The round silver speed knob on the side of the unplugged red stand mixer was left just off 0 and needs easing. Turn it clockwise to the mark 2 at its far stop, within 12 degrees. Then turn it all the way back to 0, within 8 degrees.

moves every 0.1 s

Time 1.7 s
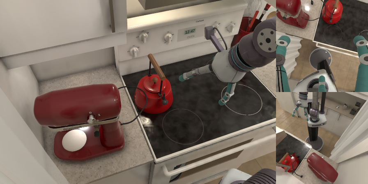C551 R544606347477589539597519513119t500431623i559534623m441534623e584576280

R500500502t500501500i499500500m501500500
R498502501501497499500t500512500i490494500m510494500
R494504501503492498500
R489507500505486497500t500511500i491495500m509495500
R485511499507480495500t500507499i491495499m509495499
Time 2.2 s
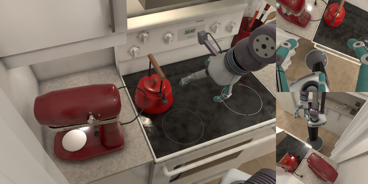C551 R541608347474588540595514529099t500444623i549528624m451528624e585576279

R480514499509474494500t500506500i491495500m509495500
R475517498512469493500t500505500i491495500m509495500
R472519497513466492500t500505500i490494500m510494500
R471520497514465491500t500506500i491495500m509495500
R470521497515465491500t500507500i496498500m504498500
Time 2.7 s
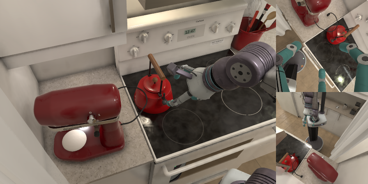C551 R528618346463583541561488578073t500452623i536521623m464521623e586576280

R469520496515465491500t500508500i497498500m503498500
R469520495515466490500t500498500
R468521495516466490500t500508499i483490496m517490496
R467522496517466491500t500504500i499499500m501499500
R466523496517467491500t500515498i485492496m515492496
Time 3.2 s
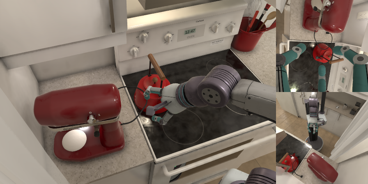C551 R511629344452579539499455589055t500461623i527516622m473516622e582576286

R466523495517467490500t500501500i507504501m493504501
R466523495518467490500
R465524495519467491500
R465524496519468491500
R465525497520468490500
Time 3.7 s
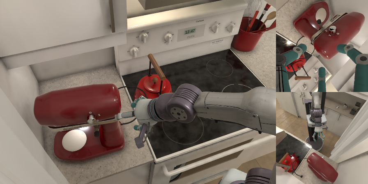C551 R492642341445576534443436551063t500461623i533519623m467519623e570576294

R464526497520468490500
R467525498519471491500
R472522499516476493500
R478518501513482495500
R485515502510487496500
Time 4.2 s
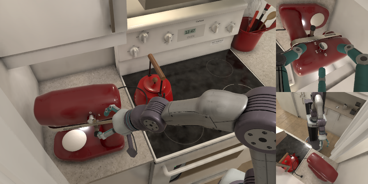C551 R476654341441575531421438500063t500461623i533519623m467519623e554581301

R492509502506492497500
R497503502
hold
hold
hold
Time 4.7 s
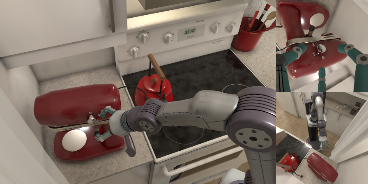C551 R475656341441575530420440493063t500461623i533519623m467519623e551582303

hold
hold
R502500501
R502499502
R502499502
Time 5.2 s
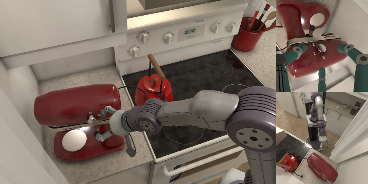C551 R475656342441575530420440494063t500461623i533519623m467519623e551582303

hold
hold
R497503502504495498500t500505500i496498500m504498500
R494507503509489496500
R490512504513483494500t500505500i496498500m504498500
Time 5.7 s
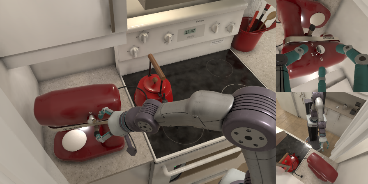C551 R473658342441575530419444480057t500465623i530518623m470518623e550583303

R486515505516479492500t500502500i499499500m501499500
R485516506518478492500t500504499i494497499m506497499
R486515507518478492500t500503500i497499500m503499500
R486514509517479492500t500506499i493496499m507496499
R486513511515482493500t500500501i500500501m500500501
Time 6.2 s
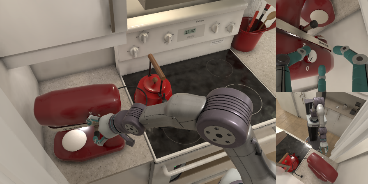C551 R464666346440574530430471434045t500470623i525515622m475515623e540589308

R488510515511488495500
R492506518507494497500t500500501i500500501m500500501
R496502515t500501500i500500501m499500500
R499500510i499500500
R500499507500501500500
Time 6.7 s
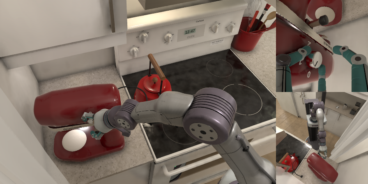C551 R460669352441574532435480427046t500470623i526515624m474515623e536594312

R501499505t500506500i494496499m506497500
Rt500511500i489494499m510494500
R500499504t500511500i490494500m510494500
Rt500501499i498499499m503498499
R500500502500501502500t500504497i495497496m509495495
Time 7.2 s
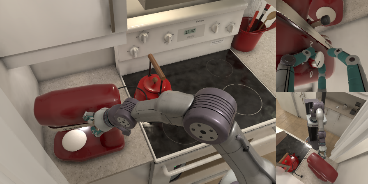C551 R460669353441574532434480427032t500477623i517510623m478513624e535595312

R499500502498504506500t500510495i490494493m516491491
R500500502496508511500t500513494i486492492m519489490
R500501501496511520500i490494495m517490492
R501502501496513528500t500515494i494496497m518490492
R502502501496512531500
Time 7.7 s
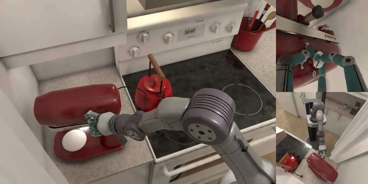C551 R459669353426553541434453441021t500477622i504502615m480511622e535595312

R502502501496510532500i499500500
R502502501496508533500
R502502501494506533500
R503502501492504533500
R503502502492502532500
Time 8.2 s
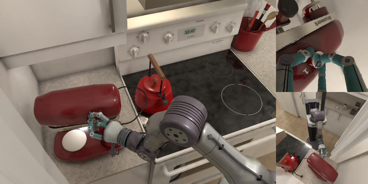C551 R458668353412508548468418454020t500477623i504502615m480511622e525608317

R503502502493501527500
R504502501495500519500t500512496m512492495
R504501501497499510500t500504499m504497499
R504501500498500504500t500499500i501501500m499500500
Rt500497500i503502501m497501500
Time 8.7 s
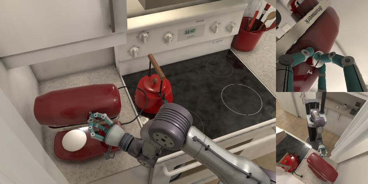C551 R459668353413489547489410458023t500476623i504502615m478512623e520619320

R503501499499500500500t500495500i505503501m496502500
R503500497501500496500t500493500i514508505m495503500
R503499495502500491500t500497500i516509506m495503500
R502498497503500485500t500499500i515509506m498501500
R501498499505500481500i510506504
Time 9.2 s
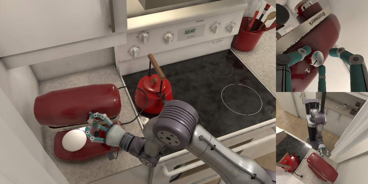C551 R459669352412502547474415455043t500470623i521512622m473516623e522614319

R501499502504500483500i506504502m501499500
R501499505503500488500
R500499505501500493500
R500499505t500506500i495497500m505497500
R501499504500501500500t500512500i490494500m510494500
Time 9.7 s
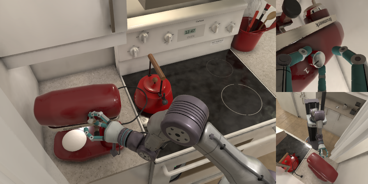C551 R459669353413515547461421452041t500473623i523513623m476514623e526607317

Rt500512500m510494500
Rt500501499i498499499m502499499
R501500501500500501500t500504497i495497497m509495496
R500500501498501507500t500508495i492495495m514492493
R501500501496501514500t500506497i495497497m511494495
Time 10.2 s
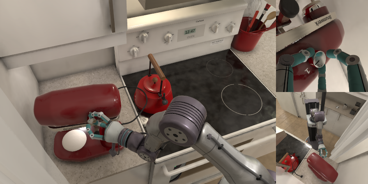C551 R459669354413509548466418454028t500477622i512507620m479512623e525608318

R501501501495500522500t500507497i496497497m511494495
R501502501493499528500t500509497i497498498m513493494
R502502500492498531500t500511496i496498498m514492493
R503502500491496531500t500512495i495497497m516491492
R503501500487493529500i495497498m517490492
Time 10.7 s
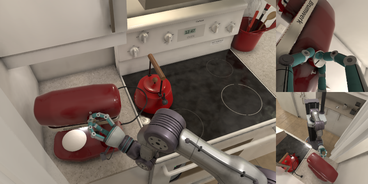C551 R459668354416471546514407466023t500477622i507504617m479512622e517627322

R504500500484491525500t500512495i497498498
R504500500484492518500
R503499500487493512500t500513495m516491493
R502501501492496506500
hold
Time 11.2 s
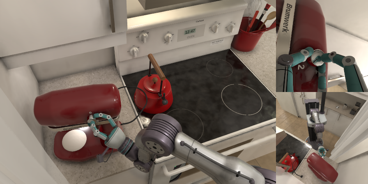C551 R460667353420459544539409488022t500475623i505503615m481511623e515635323

Ri501500501m513491493
R501502501
R501502501499500500500
R501502501503502497500t500516493m513491492
R500502501508505493500m513491493
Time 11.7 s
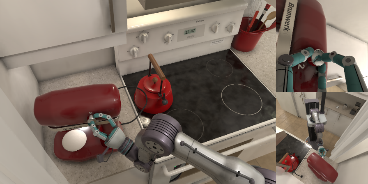C551 R460668353420460544536408483022t500476622i505503616m480511623e515635323

R500502501512507486500t500515494m513490492
R500501501515509480500m515489492
R500499501513507475500t500512496m516489492
R500498501510505472500t500510496m516488492
R500497501508503470500m517488491
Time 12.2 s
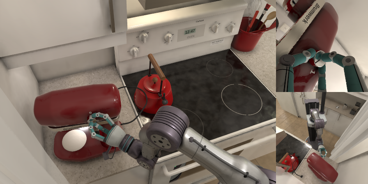C551 R459669354413486548492409459021t500480621i505503616m478512623e518623321

R500497501507502470500m517488491
R500498501507500470500m517488491
R499498501507498469500m517488491
R499498501507496469500m518488491
R499498502506495470500m518488491
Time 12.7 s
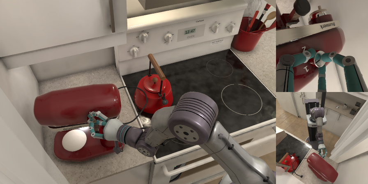C551 R460669354416530546447433448021t500480621i505503616m478512623e529602316

R499498502504493470500m518488491
R499498502503492470500
R499498502502490471500
R499499502502489472500
R499499502503489478500
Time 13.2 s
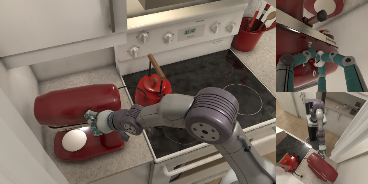C551 R461668353436568535431470434021t500480621i505503616m478513623e536594312

R499500502504490485500t500506498m514491494
R499501501502494492500t500502499m505497498
R499501500t500499500i501501500m499500500
R499501499500499500500t500496500i503502500m498501500
R499501499500500502500t500494501i505503501m497502500
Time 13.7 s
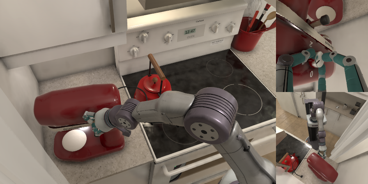C551 R461669353441574533434478428025t500478621i507504616m476514623e536594312

R500501498499503506500t500492502i513508505m496502500
R500501497497507511500t500491502i515509506
R501501496496510520500t500496501i514508505m499500500
R502501496497511527500i509505503
R502501497497510530500i506503501m501499500
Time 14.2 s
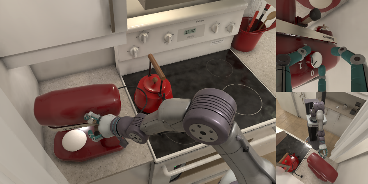C551 R460669351425553540435453441045t500470623i523513622m473515623e535594311

R501501499496509532500i503502501
R500501501495508532500
R500501503495506531500
R500500504496504526500
R501500504497502519500
